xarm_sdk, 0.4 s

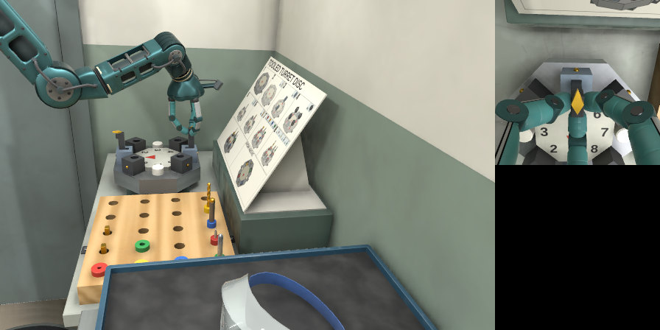R 500 276 1007, 10 0 -100, -29 -96 -3, 8, tips 0 -14 152, 11 6 153, -9 5 151. Base. Camera 636 -767 1387, 3 91 -42, 100 0 6
arm.set_servo_cartesian([500.3, 276.5, 1007.1, -178.4, -5.3, -16.8])
arm.set_gripper_position(45)
arm.move_thumb(0.0, -13.5, 152.2)
arm.move_index(11.1, 6.4, 152.6)
arm.move_middle(-8.9, 5.1, 150.9)
base.move(0.0, 0.0, 0.0)

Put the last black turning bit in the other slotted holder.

arm.set_servo_cartesian([500.9, 276.2, 997.2, -178.1, -5.7, -16.9])
arm.set_gripper_position(0)
arm.move_thumb(0.0, 0.9, 144.4)
arm.move_index(-4.9, -6.6, 141.6)
arm.move_middle(-0.9, -2.9, 145.0)
base.move(0.2, 0.0, 0.0)
